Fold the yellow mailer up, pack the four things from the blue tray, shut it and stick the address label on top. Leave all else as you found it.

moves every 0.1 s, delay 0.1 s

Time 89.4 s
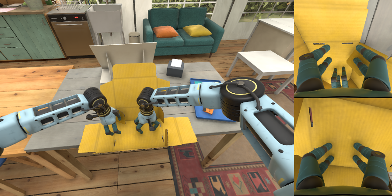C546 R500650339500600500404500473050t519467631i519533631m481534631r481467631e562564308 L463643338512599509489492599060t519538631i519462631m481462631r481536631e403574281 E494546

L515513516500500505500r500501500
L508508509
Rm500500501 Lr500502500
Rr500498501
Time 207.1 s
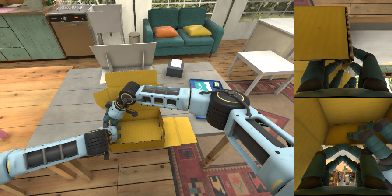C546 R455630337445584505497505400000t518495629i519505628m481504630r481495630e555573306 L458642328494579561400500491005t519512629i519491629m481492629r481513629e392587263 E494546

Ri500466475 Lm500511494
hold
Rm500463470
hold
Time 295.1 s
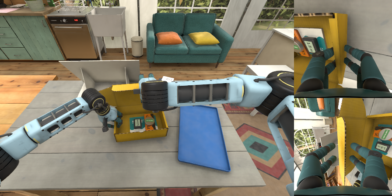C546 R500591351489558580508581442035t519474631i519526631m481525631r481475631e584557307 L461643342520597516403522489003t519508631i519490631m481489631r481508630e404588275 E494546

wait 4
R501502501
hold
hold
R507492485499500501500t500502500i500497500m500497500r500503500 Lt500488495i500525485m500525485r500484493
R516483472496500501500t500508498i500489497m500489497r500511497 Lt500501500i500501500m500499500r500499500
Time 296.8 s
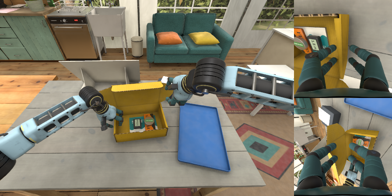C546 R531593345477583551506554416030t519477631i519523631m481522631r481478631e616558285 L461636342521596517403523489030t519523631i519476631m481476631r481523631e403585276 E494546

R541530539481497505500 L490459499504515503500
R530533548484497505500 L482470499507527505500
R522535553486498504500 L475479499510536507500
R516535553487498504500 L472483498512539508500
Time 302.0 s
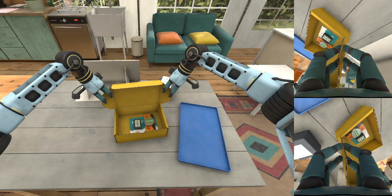C546 R526610364460592500445476420000t519493628i519505630m481506631r481494630e593564303 L455610354538592511425524561000t519505629i519493630m481493631r481505630e405575282 E494546

R494502495487527513500t500521488m500464471r500534475 L510501498491472484500
R493502496488527514500 L511502498492472483500i500536471m500539468r500466473
R492502496489527514500i500464470m500463469 L511502499494472482500
R491503496492527516500 L511502499496472482500t500479488r500467475
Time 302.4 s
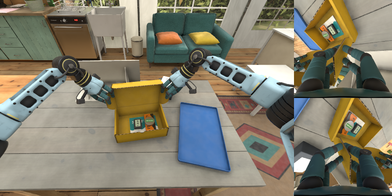C546 R523610362448585502428457445000t519494628i519506631m481507631r481494629e598566300 L458610353549585517415542532000t519505628i519492631m481492632r481505629e401579278 E494546

R491503495495528516500 L512502499499472483500
R492504495497528517500 L512503498502472483500
R492505495499527517500t500520489m500462469r500532477 L512503498504473483500e475510464
R494507492505522517500 L511506494510478484500
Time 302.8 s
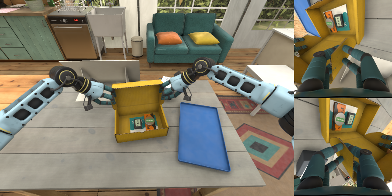C546 R520610361439577519421445471000t518493627i519507631m481510632r481495629e605568295 L461610353552578535416553505000t519506628i519492631m481490632r481505629e396582271 E494546

R496510487512515517500 L511509490516484485500m500542465r500468476
R500514481520508517500t500520490m500459467r500531478 L510513482523492487500
R503517477525502516500 L509516477528499489500
R505520476528499515500 L508520474531503491500i500537470m500544465r500469478
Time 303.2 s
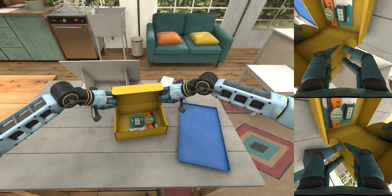C546 R519613357438566543421446470000t518492627i519506631m481511632r481495629e613570286 L463613349545567559415553504000t518507628i519492631m481489632r481505629e391585261 E494546

R504523475529496515500r500530480 L508523473532506491500
R502527475529494514500 L508528473531508493500e492524434
R500531476528492513500e504554452 L506534473529509496500e502531432
R499535478528491511500t501522489i500463471m500459470r500532476e493566446 L504542474527510499500e513535431
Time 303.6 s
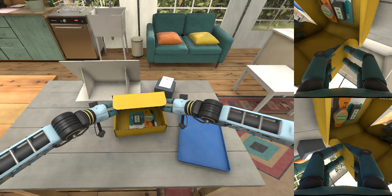C546 R521618350434542562425456450000t517492627i519506631m481510631r481495628e619580273 L465615344545539580415545527000t518510628i519494631m481490632r481508629e392597244 E494546

R500538482527492509500 L502549476525510501500t500473487i500535472m500542468r500464475e518530436
R501532489519493508500 L500548481516509500500e510514455
R501522495509494507500 Le493494479
L502529496502510501500
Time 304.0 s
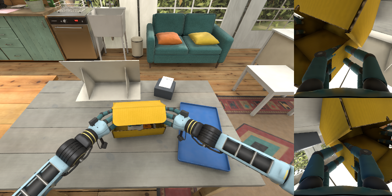C546 R521626346431523569428469438000t517492627i519507631m481512632r481496628e613600257 L464622338544520588413535536000t518511628i519495630m481490632r481507628e404612226 E494546

R502508503
hold
R502505501500493506500
hold
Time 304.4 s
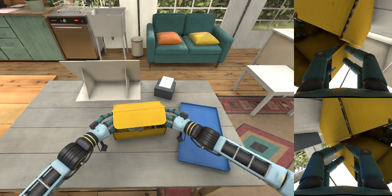C546 R521627345432524569427469439000t517492627i519507631m481512632r481496628e613600256 L464624338544521588413535535000t518511628i519495630m481490632r481507629e405612225 E494546

hold
hold
R501503502499492504500t501513494i500477486m500474486r500519489 L503510501500511502500t501484494i500521487m500526486r500479489
R502502503499491502500t500501500i500498499m500497499r500502499 L502509501499511504500t500499499i500502499m500503499r500498499
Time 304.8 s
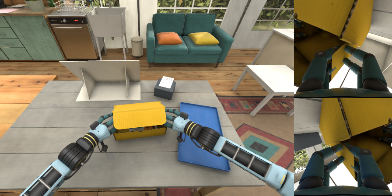C546 R521627345432524570427470439000t517492627i519507631m481512632r481496628e613600256 L464625338544521587413535535000t518511628i519495630m481490632r481507629e405612225 E494546

R502501503499491501500t500498500i500502500m500502500r500498500 L501507501498512505500t500502500i500498500m500498500r500502500e462469515
R502501503498492500500t500496501i500503500m500504500r500496501 L500506501498511505500t500504501i500496500m500496500r500504501e465470513
R503499502498494498500t500491502i500511499m500507499r500490501 L502501501497509501500t500509502i500489500m500490499r500508501e473475509
R503499502498496496500t500488503i500513499m500507498r500488501e507486509 L501500500497506503500t501511503i500486500m500490498r500510502
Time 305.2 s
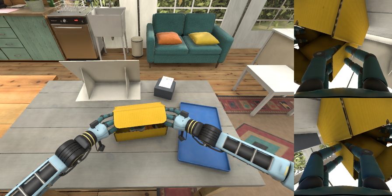C546 R521626346429527565430470435008t518488628i519512631m481517632r481490629e616594261 L464626337549527583414529541009t518515629i519490631m481485632r481512629e398606230 E494546

R503500502498497494500t501486503i500510499m500504498r500487501 L500500501497504504500t501512502i500490500r500511501
R504499502498497494500t501492502i500504500m500501499r500493501e504492504 L498498501497503505500t501506501i500495500m500498499r500506501e487486499
R510496496t501501501m500499500r500498501 L494496494t500498501m500501500r500502501
R517492489i500499500 L490491485498501502500t500495500e486484476
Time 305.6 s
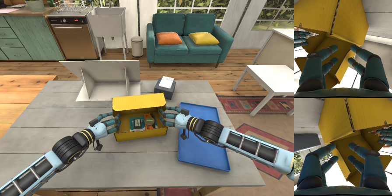C546 R523625345429533562430474434029t519476631i519521631m481521631r481479630e619589263 L463625337550533580414526544028t519524631i519480631m481479631r481521631e395603232 E494546

R522490484t500504500i500499500 L487489478t500496500e485481468
R525488483e515482475 L484488476e484477465
R530488489500500500500 L476488480e480469466
R537488496 L468488485e474456471
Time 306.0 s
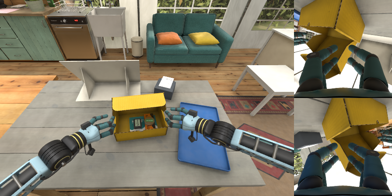C546 R531621340429533562430474434024t519480631i519520631m481520631r481480631e624581257 L457621329551534579414526544024t519520631i519480631m481480631r481520631e390598223 E494546

R544488504500501500500 L460487491500499500500e469441479
R546489509 L458487495
R533493510501500500500 L471491499500500500500
L487496502
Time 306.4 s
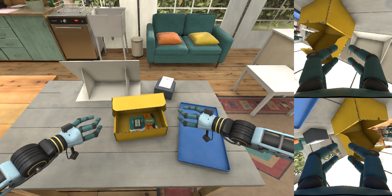C546 R545616340430534563429474434024t519480631i519520631m481520631r481480631e629564256 L443617325550534580414526543024t519520631i519480631m481480631r481520631e381580219 E494546

R505502508
hold
hold
hold
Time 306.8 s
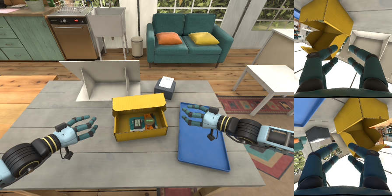C546 R546616340430533563429475434024t519480631i519520631m481520631r481480631e629562256 L442616325551534579414526544024t519520631i519480631m481480631r481520631e380577219 E494546

hold
R496499517501503492500t500492500i500508500m500508500r500492500 L502506518500502514500
R493495528502506485500e494535499 L500510532499504529500e502515522
R490489537503508478500 L498513543499506542500e508527534
R489488542504509475500 L499515548498508547500e514535543
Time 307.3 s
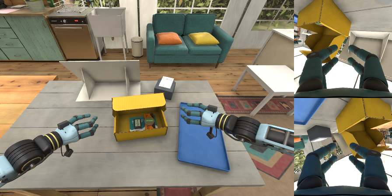C546 R545614344436539567424483437037t519473631i519526631m481526631r481474631e628569256 L442618330545543578412510546024t519520631i519480631m481480631r481520631e382583226 E494546

R488485541504511473500 L500515549497509550500e520533552
R488482537505512473500 L502514550497509552500e522525559
R487477531503507473500 L504513549498511551500e524515560
R487474524501499474500 L506511547499513549500e524507557
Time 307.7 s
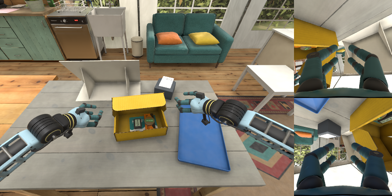C546 R541609357458551575417510446040t519472631i519528631m481528631r481472631e619588265 L441623345523564573425464555024t519520631i519480631m481480631r481520631e390595247 E494546

R487471516497492475500 L507509543499522543500
R487470509494486476500 L508508538498531537500
R486468504493484476500 L509506535496539531500
R485466501492483476500 L510506533494543528500
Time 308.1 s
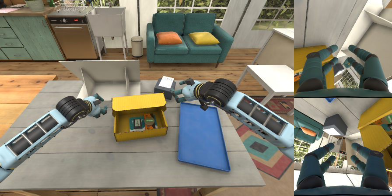C546 R537599361468564570428532438040t519472631i519528631m481528631r481472631e611587279 L443626359508573568467438571024t519520631i519480631m481480631r481520631e397593263 E494546

R484468499492482476500 L511505532494544527500
R482472498492482476500 L514504531494545526500
R476477495491482478500 L516504529494545526500
R468482491490482480500 L519504526494545526500
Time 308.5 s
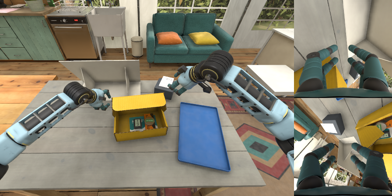C546 R531589360475578558453542423040t519472631i519528631m481528631r481472631e602581293 L447627369516581556525442577024t519520631i519480631m481480631r481520631e403587275 E494546

R461490488489483483500 L530505523494545522500
R457497486489484485500 L544507522494544517500
R456502484490485486500e454479528 L558508518494542511500
R455504484490485487500e456472525 L566509514494540508500
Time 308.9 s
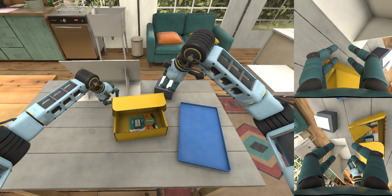C546 R519586355482588544478539411040t519472631i519528631m481528631r481472631e588575303 L457629376520589540572459555024t519520631i519480631m481480631r481520631e418581288 E494546

R455505483490485487500e458466522 L567510510495538507500
R455505483489485487500e454461520 L565513507495535506500
R455505484489485487500e452461516 L550517501497526505500
R456505484489485487500e449460512 L532521494
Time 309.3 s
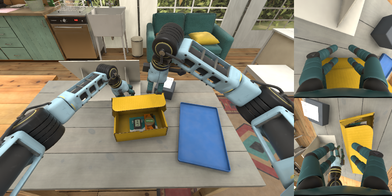C546 R503587349490595530500530405040t519472631i519528631m481528631r481472631e575564309 L478632378527593524592468522024t519520631i519480631m481480631r481520631e442575295 E494546

R466504488492488490500e458470507 L514519493
R479503493e472481503 L505513497500501500500
hold
L503503503
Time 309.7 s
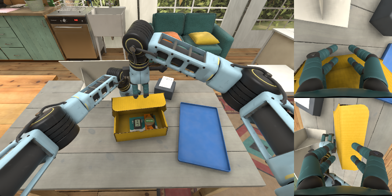C546 R493588344498598521514521403040t519472631i519528631m481528631r481472631e566556311 L484637375527594521594469514024t519520631i519480631m481480631r481520631e443577295 E494546

hold
hold
hold
hold
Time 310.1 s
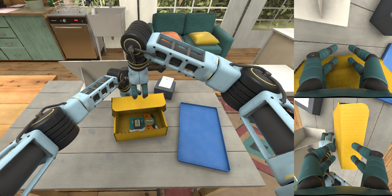C546 R492588344497598521515521403040t519472631i519528631m481528631r481472631e566556311 L483637375527594521594470514024t519520631i519480631m481480631r481520631e442577295 E494546

hold
R501501502
hold
hold
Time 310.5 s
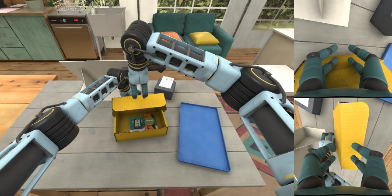C546 R492588345497598521514521403040t519472631i519528631m481528631r481472631e566556311 L483637375527594521594469514024t519520631i519480631m481480631r481520631e442577295 E494546

hold
R501519503496500500500
R501535504493499499500
R501545502496499500500
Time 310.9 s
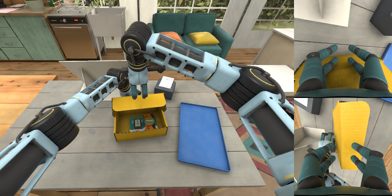C546 R492592345498598518515518403040t519472631i519528631m481528631r481472631e565558311 L483637375527594521594469514024t519520631i519480631m481480631r481520631e443577295 E494546

R501544498503499501500
R502538492513500502500
R504533487521500503500
R504530483526500504500
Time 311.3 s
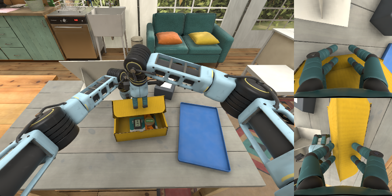C546 R493605343496596528515528405040t519472631i519528631m481528631r481472631e570565310 L483637375527594521594469514024t519520631i519480631m481480631r481520631e443577295 E494546

R504529481528500504500
R504530481528500505500
R504530482528500505500m500500501
R504531483528500505500i500500501
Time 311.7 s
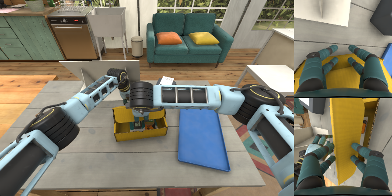C546 R494614337492582557513558419040t519472631i519528631m481528631r481472631e577570308 L483637375527594521594469514024t519520631i519480631m481480631r481520631e443577295 E494546

R503530485527500504500e491514499
R502522490520499503500
hold
R501506500m500501500
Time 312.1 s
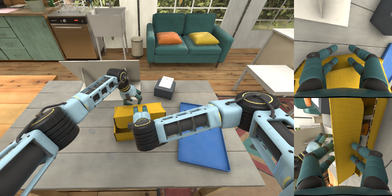C546 R494620333488565575510576436040t519471631i519528631m481528631r481471631e577573308 L483637375527594521594469514024t519520631i519480631m481480631r481520631e443577295 E494546

hold
Rt500501500i500501500r500501501
hold
R501505501501500500500r500502500
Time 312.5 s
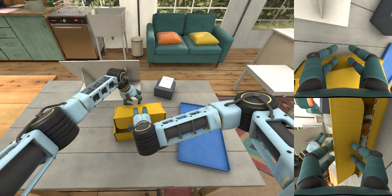C546 R494621333488564576510577437041t519471631i519528631m481528631r481471632e577573308 L483637375527594521594469514024t519520631i519480631m481480631r481520631e442577295 E494546

R502509499504500501500r500502500
R502513497t500502500e487502502
R502514496r500502500e486499503
R502513496498500500500e488495504
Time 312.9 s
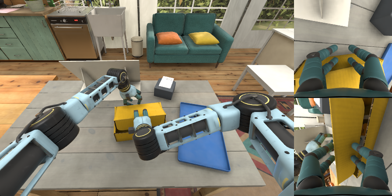C546 R494623332488561578510579439041t519471631i519529631m481529631r481471632e576573308 L483637375527594521594469514024t519520631i519480631m481480631r481520631e443577295 E494546

R502511496494500499500r500503499e488496503
R502509496487501498500e490494503
R502508496480501497500i500499499e494493503
R502507496473500496500i500498499
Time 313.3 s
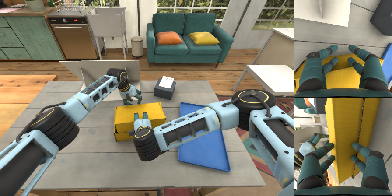C546 R495626330489570570511571431042t519471631i519529631m481529631r481471631e575571308 L483637375527594521594469514024t519520631i519480631m481480631r481520631e443577295 E494546

R502506496470500496500i500499500m500499500
R502505497469500496500t500502499
R501506497469500496500
R501506498468500496500
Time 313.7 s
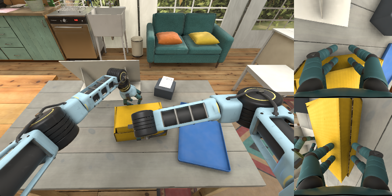C546 R495628328494590543514543411040t519472631i519528631m481528631r481472631e576570308 L483637375527594521594469514024t519520631i519480631m481480631r481520631e442577295 E494546

R501507499468500496500
R501507500468500496500r500503500
R501508501469500496500
R500509502474500497500t500500501
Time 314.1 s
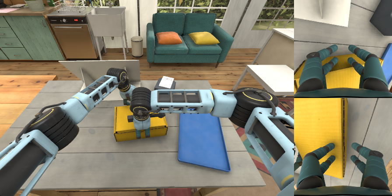C546 R495630326499600508515508401039t519473630i519528631m481528631r481472631e573571309 L483637375527594521594469514024t519520631i519480631m481480631r481520631e442577295 E494546

R500511502482500498500t500499501
R500511501490500499500
Rt500499500
Rr500500499
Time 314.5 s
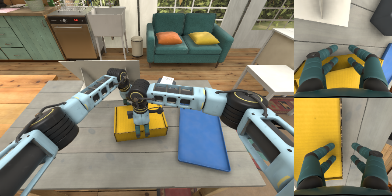C546 R495632327501600492515492402040t519472631i519528631m481528631r481473631e569573309 L483637375527594521594469514024t519520631i519480631m481480631r481520631e442577295 E494546

Rt500499500
hold
Rr500499501
R502502501 L501498504
R505484502r500498501 L501479505
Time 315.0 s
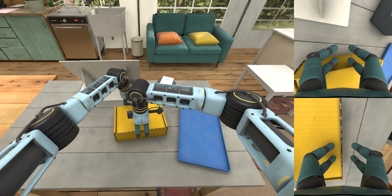C546 R495632326502600492515492402040t519472631i519528631m481528631r481473631e569573309 L483637375527594521594469514024t519520631i519480631m481480631r481520631e442577295 E494546

R510466503500498501500t500504501i500495500m500494500r500504501 L499458504499499500500m500501500r500498500
R521460506507490507500r500505500 L494448491497491499500t500497499i500506498m500506498r500493498
R535469509514481512500t500505500i500495500m500494500r500505500 L486453473495482498500t500501500i500500501m500501500r500499500
R547482511519474517500t500506500i500495500m500495500r500505500 L478468455494472497500t500497500i500504499m500505499r500495499
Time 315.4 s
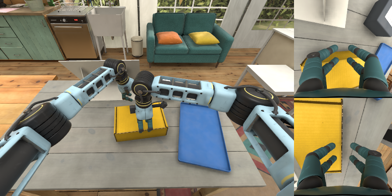C546 R501621327496600498525499403032t519476631i519524631m481523631r481477631e578568308 L481622372526594522592469523021t519519630i519482630m481483630r481517630e433574295 E494546

R554489513521472519500t500506498i500492498m500492498r500508498 L472481444493466496500t500500501i500499501m500498501r500502501
R557493515522471520500t500516494i500477491m500477491r500524491 L469490438492462496500e431517464
R558495515522470519500t500504499i500494498m500494498r500506498 L469493436490461495500
R558495515523470519500t500508498i500488496m500488496r500511496 L469493435490461495500i500499500r500502500
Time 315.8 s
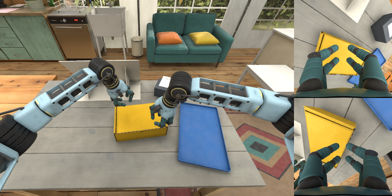C546 R518618333471594517551531420005t519488628i519509627m481508627r481492627e606568294 L472616353521594525574467559021t519519631i519482631m481482631r481518631e412579285 E494546

R558495515522470519500t500493503i500510504m500511504r500489504 L469493436490461496500
R558495516522470520500i500510504 L468493435490461496500
R559495517523470520500 L468494436490460496500
R560496518524470520500 L469493436490460496500
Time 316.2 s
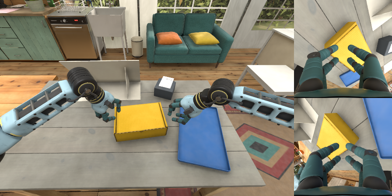C546 R536615338443579524564560452019t519482631i519517631m481517630r481483630e623565273 L461613331516595525538470588022t519519631i519481631m481481631r481519631e397581273 E494546

R557496519523472519500 L471494440490462496500
R542497515517480514500 L480496457492473498500
R523499510 L489499477
hold
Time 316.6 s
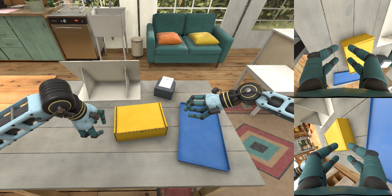C546 R550613342425562522560578482022t519481631i519519631m481519631r481482631e626563266 L453610315511597523505476597022t519519631i519481631m481481631r481519631e389579263 E494546

L500502500498499500500
hold
hold
B503498504
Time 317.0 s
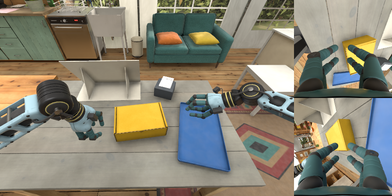C546 R550613342424562522559579483022t519481631i519519631m481519631r481482631e626563266 L452610314511597522504478597022t519519631i519481631m481481631r481519631e389579263 E494546

B512491515
B525482530
B537474543
B545470553
